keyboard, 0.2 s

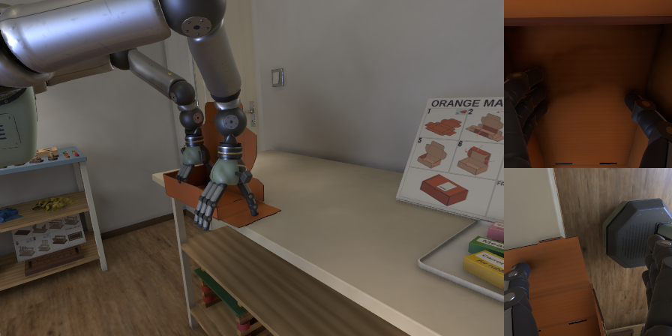R -80 300 723, -11 99 -7, -81 -13 -57, 126, tips 0 -79 143, 23 74 147, 0 74 147, -23 74 146. L -195 306 993, 0 100 0, 82 0 57, 93, tips 0 53 145, 23 -58 146, 0 -57 146, -23 -57 147. Base. Camera 326, -2 24 97, 100 7 0

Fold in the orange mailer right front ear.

R> f2 x7 thumb 0 1 1 L> r5 x16 thumb 0 6 0 index 0 -3 -1 middle 0 -4 -1 ring 0 -3 -1
